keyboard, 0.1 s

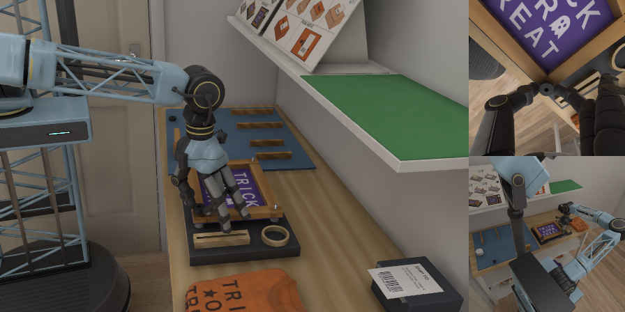R -59 531 804, 0 100 0, 84 0 -55, 25, tips 0 -26 176, 30 106 171, 0 22 177, -30 95 176. Base. Camera 621, 2 45 89, 100 -4 0

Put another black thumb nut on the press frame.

> e9 x15
